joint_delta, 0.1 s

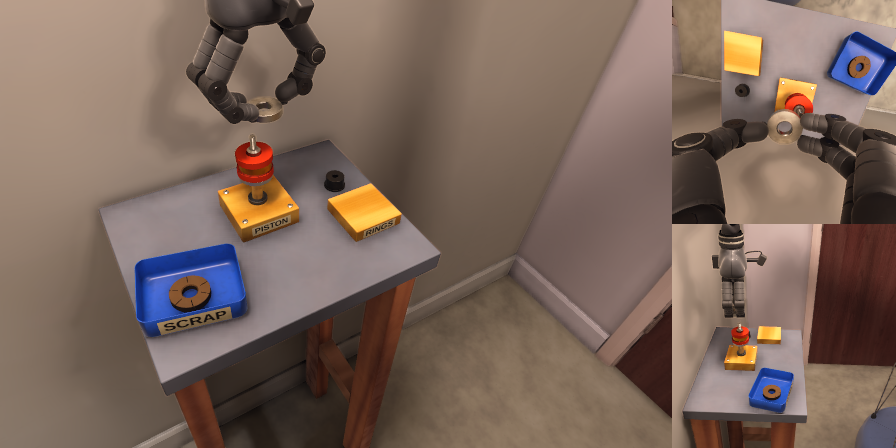R joints 120 17 -118 87 -72 29 77, 842 -44 166, 0 0 -100, 15 99 0, 35, tips 0 -30 159, 15 28 161, -15 28 160. Torso joints 599. Camera 428 280 476, 47 -54 -70, -72 -69 5

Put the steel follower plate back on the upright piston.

R493488510498498497536485t500505498i500496499m500496499
